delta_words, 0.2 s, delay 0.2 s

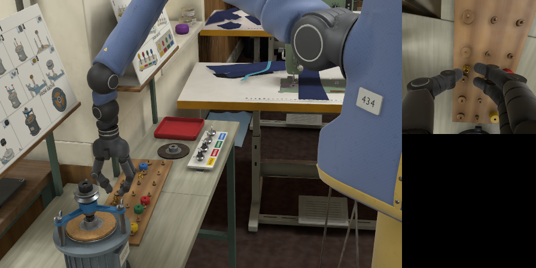R -298 875 1433, 1 100 -1, 99 -1 -13, 19, tips 0 -23 176, 15 18 178, -15 19 178. Base. Camera 936, -2 44 90, 100 4 0

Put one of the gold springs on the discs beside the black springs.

R left 5 down 1 away 1 tipaway 1 ccw 9 close 4t500503500i500501501m500499501 B500500500
